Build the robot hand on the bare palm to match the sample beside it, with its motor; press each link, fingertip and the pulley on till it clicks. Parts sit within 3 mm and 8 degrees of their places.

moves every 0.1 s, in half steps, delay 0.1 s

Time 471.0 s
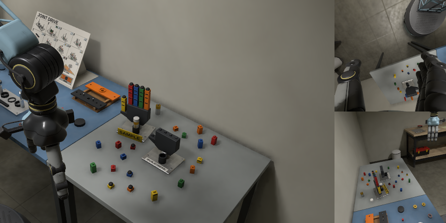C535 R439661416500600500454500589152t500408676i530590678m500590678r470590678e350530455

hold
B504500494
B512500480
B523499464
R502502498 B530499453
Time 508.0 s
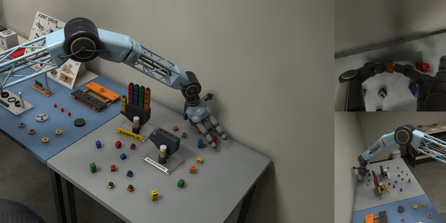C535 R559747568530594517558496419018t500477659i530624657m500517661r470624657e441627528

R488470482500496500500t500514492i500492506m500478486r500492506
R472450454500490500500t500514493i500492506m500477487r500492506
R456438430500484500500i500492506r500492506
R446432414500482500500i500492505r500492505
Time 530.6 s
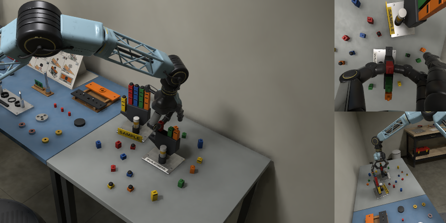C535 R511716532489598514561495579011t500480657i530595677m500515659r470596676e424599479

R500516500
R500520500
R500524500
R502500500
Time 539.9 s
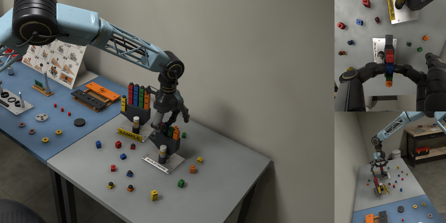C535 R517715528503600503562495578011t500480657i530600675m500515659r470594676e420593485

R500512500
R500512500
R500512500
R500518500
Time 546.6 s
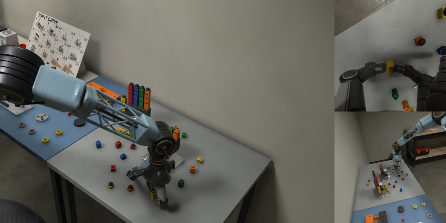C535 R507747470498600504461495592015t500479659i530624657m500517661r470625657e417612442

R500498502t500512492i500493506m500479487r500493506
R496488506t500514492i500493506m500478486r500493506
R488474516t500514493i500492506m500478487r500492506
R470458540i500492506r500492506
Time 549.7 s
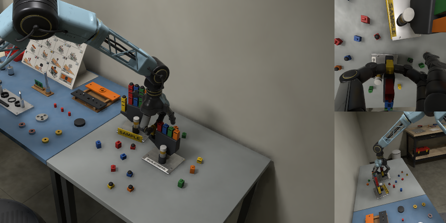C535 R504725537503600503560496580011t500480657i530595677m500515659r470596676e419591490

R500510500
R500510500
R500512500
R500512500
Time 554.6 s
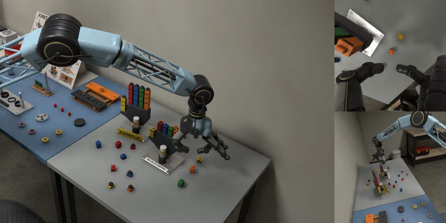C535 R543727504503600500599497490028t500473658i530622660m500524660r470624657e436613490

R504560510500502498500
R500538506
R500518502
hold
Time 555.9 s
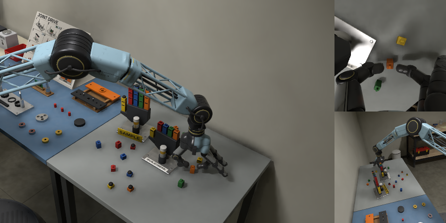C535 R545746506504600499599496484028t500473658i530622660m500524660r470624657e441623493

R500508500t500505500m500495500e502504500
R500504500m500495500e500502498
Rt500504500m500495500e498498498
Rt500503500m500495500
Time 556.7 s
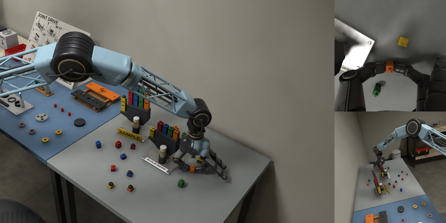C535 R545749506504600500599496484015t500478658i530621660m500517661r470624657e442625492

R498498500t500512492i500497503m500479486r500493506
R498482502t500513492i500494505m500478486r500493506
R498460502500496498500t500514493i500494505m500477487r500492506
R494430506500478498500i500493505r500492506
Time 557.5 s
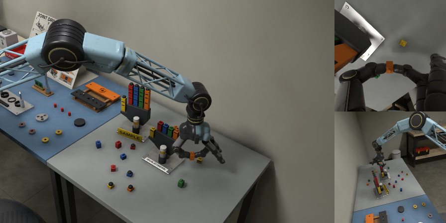C535 R543731508505600501599495512011t500480657i530609669m500515659r470610669e436613490

R474410520500430500500i500498501r500493504e468458472
R470414522500430502500i500497501e468460476
R464420528500434502500i500497502e468460484
R454442536500448502500i500496502r500497501e466458492
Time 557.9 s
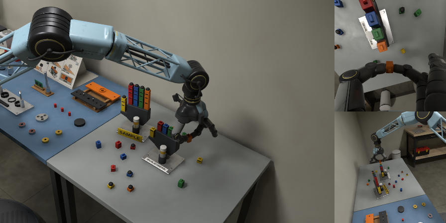C535 R537712512504600503580495559011t500480657i530605672m500514659r470601674e429603484

R448468540500468502500i500495502r500497501e468462498
R462494532500484502500i500498501r500497501
R480512516i500497501r500496501
R494516504i500496502r500497501
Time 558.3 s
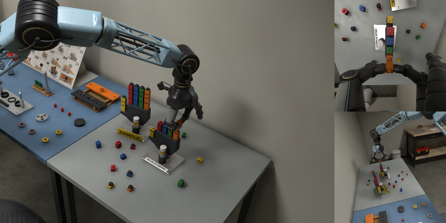C535 R527704519503600503561495579011t500480657i530600674m500514659r470598675e422595483

R498510500
hold
hold
hold
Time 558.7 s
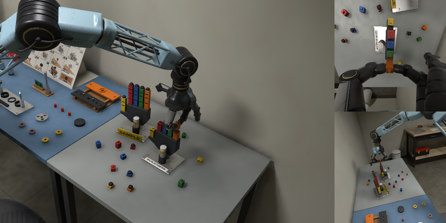C535 R527706520502600503561496579011t500480657i530596676m500514659r470595676e423596483

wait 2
R502500500
R502502500502502500500
R502506500
R502510500
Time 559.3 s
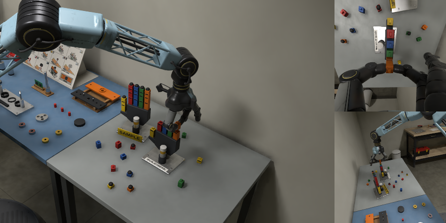C535 R527706520502600504562495579011t500480657i530596676m500514659r470595676e423596483

R500512500
R500512500
R500510500
R500510500
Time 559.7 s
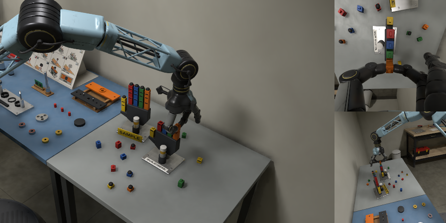C535 R527709520502600504562495578011t500480657i530596676m500515659r470595676e424597483

R500514500
R500518500
R500522500
R502502500
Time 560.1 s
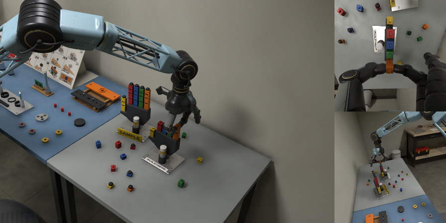C535 R527709520503600504562495578012t500480656i530596676m500515659r470595676e424597483

hold
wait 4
R500498500
R500494500
hold
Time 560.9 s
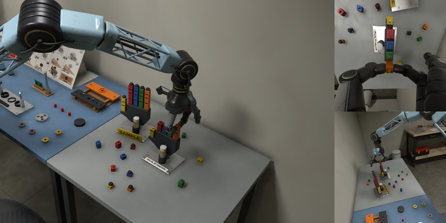C535 R527709520502600504562495578011t500480657i530596676m500514659r470595676e424597483

hold
R500494498t500511495i500499500m500482490
Rt500504498m500493497
Rt500499500i500501500m500499500
Ri500501500m500500499
Rt500499499m500500499
Rt500499499m500500499
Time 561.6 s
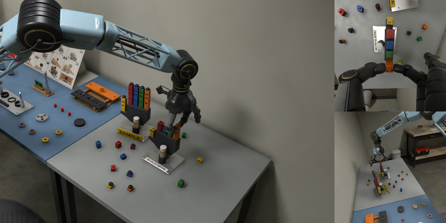C535 R527708520503600504562495578015t500478658i530596676m500516661r470595676e424597483

R500498500t500497499m500502499
Rt500493501i500509495m500508499r500510495
Rt500494500i500516491m500509498r500517491
Rt500497501i500520487m500506500r500517491
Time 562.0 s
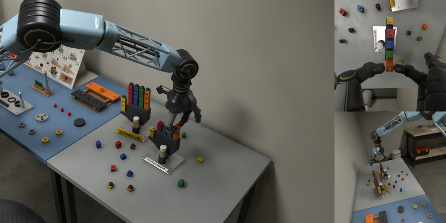C535 R527708520502600504562495578023t500474657i530600674m500521660r470599674e424597483

Rt500500501i500518487r500516489
R500496496500504500500i500513490r500514489
R500492490500512500500t500501500i500509493r500511491
R504502476500530500500
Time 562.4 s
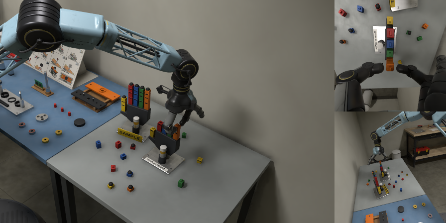C535 R527708519502600504564495577029t500473658i530621660m500525660r470619661e423597483

R506520462500548500500r500504497
R508534452500562500500
R508540448500568500500m500499500
R508542448500568500500
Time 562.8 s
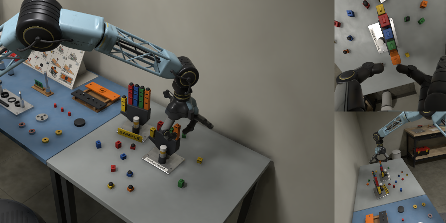C535 R529712511504600503588495548029t500473658i530624657m500525660r470625657e423596484

R508544446498568500500
R508546446498568500500
R508546448500568500500e516518502
R508552444500568500500e518522500
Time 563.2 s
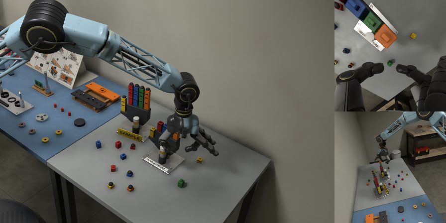C535 R531722499504600500600496499028t500473658i530624657m500524660r470625657e426599486

R510556444498568498500e520526506
R508560456498560498500
R506566466498548500500
R504556476500528500500
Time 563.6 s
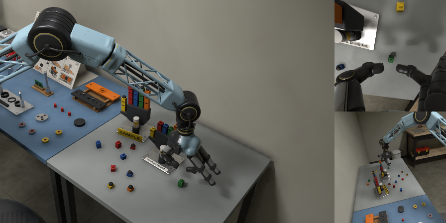C535 R532734489504600498588496453028t500473658i530624657m500524660r470625657e430605487

R502542490
R500518498498502498500
R498506502
hold
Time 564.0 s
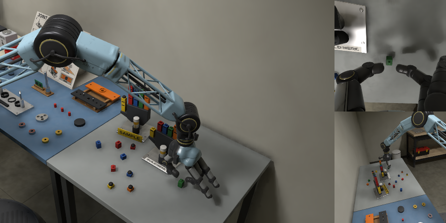C535 R533742486504600497584495445028t500473658i530624657m500524660r470625657e434610487

hold
hold
hold
R500508500
R500518500
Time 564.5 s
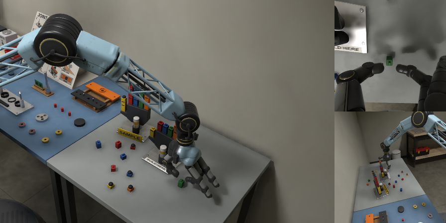C535 R533742487504600497584495445028t500473658i530624657m500524660r470625657e433609488

R500528502
R498530502
R498526500
R500518498t500501500m500498500
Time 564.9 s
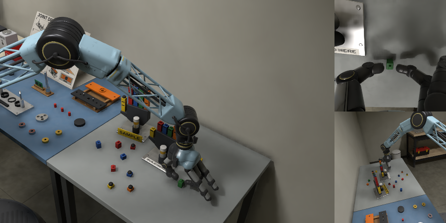C535 R533747487504600497584495446028t500473658i530624657m500524660r470625657e435612488

R500510498t500505500m500495500
R500504500
Rm500495500
R500500500t500503500m500495500
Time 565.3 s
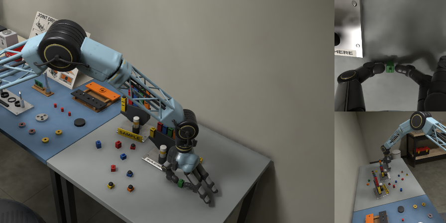C535 R533749487504600497584495446022t500476658i530624657m500521660r470625657e436614488

Rt500503500m500495500
Rt500503500m500495500
Rt500501499m500496498r500499501
Rt500507496i500497503m500488493r500494505
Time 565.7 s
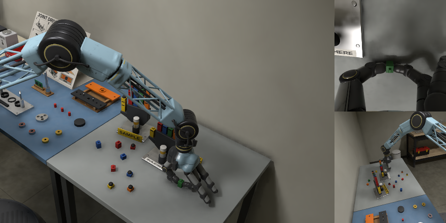C535 R533749487504600497584495446015t500479658i530624657m500516661r470625657e436614488

R500498500502498500500t500512492i500493506m500480487r500493506
R498482504502496500500t500514492i500491508m500478486r500493506
R498462508500492500500t500515492i500492506m500477487r500492506
R494430522500478500500t500514493i500492506r500492506
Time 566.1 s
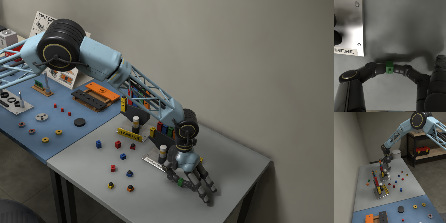C535 R532747487504600498585496447012t500480657i530618663m500515659r470618663e435613487

R492404532500464500500i500493505m500478487r500492506
R488386538500454500500r500492505e458440494
R486386544500450502500r500492505e458446492
R486392546500446502500e462452496
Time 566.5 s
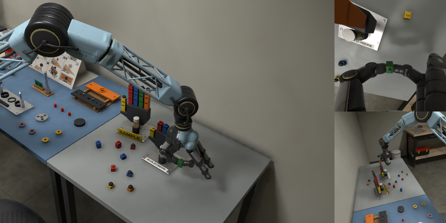C535 R530727494505600499596495473011t500480657i530607671m500515659r470608670e428602487

R486396550500444502500i500502499r500493504e464456498
R486404554500440502500e468464498
R486416554500436502500e474472496
R484438558500434502500r500497501
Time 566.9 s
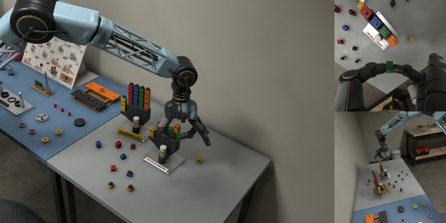C535 R527705505505600500599495516011t500480657i530607671m500515659r470601674e420592486

R482454560500432502500
R482478560500432502500r500497501
R486496556500436500500r500496501
R488522546500446500500
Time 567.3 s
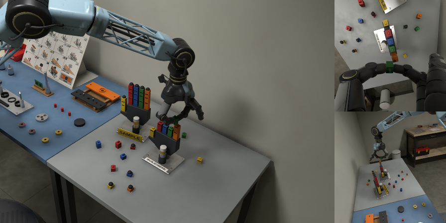C535 R523697518503600502579496562011t500480657i530608670m500515659r470597675e417589486

R490538534502460502500
R494540520502478502500
R498530506
R498516502
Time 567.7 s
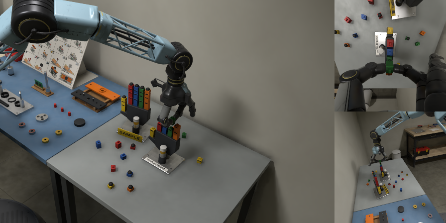C535 R522704524502600503560496580011t500480657i530608670m500515659r470594676e419591486

R500510500
hold
hold
hold
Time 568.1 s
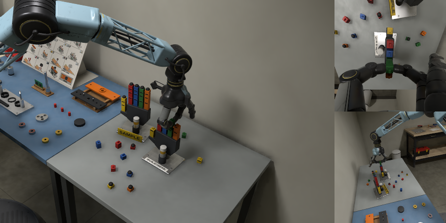C535 R522706524502600503561496579011t500480657i530608670m500515659r470594676e420592486

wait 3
R500502498
R500506498
R500510500
R500512500
R500512500
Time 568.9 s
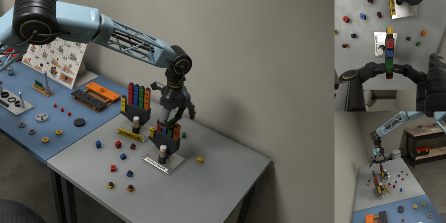C535 R522707524502600503561496579011t500480657i530608670m500515659r470594676e421593486

R500512500
R500510500
R498514500
R498518500
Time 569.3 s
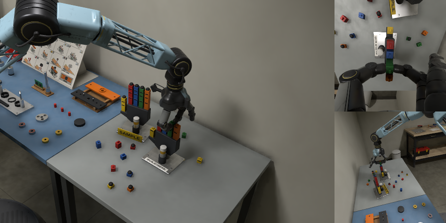C535 R522709524502600503561496579011t500480657i530608670m500515659r470594676e421593486

R500522500
R502500500500500500500
R500498500
hold
